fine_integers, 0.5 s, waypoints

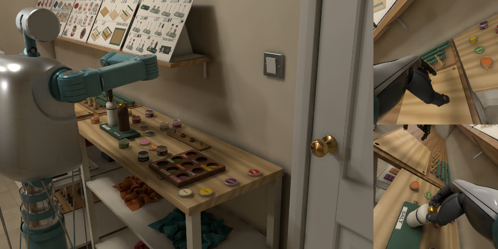R 481 73 157, 0 0 -100, 60 80 0, 18, tips 15 24 124, 24 55 125, 6 58 126. L 428 400 174, 1 -10 -100, -99 -10 0, 43, tips 15 -7 125, 15 -86 125, 6 -44 74. Base. Camera -679 -1354 656, 73 60 -34, 63 -78 -4
48077,7298,15747,9878,29811,-44,1756,1454,2377,12415,2391,5509,12514,649,5756,12568,42761,40006,17398,22811,-20613,1150,4315,1493,-667,12463,1481,-8600,12523,647,-4363,7442,0,0,0

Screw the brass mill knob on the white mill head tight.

48002,7253,15763,17644,25953,-43,255,1737,4632,11844,2169,4432,12148,523,4381,12037,42745,40030,17433,22810,-20614,1152,4329,1490,-679,12465,1485,-8622,12523,648,-4364,7454,0,10,-1
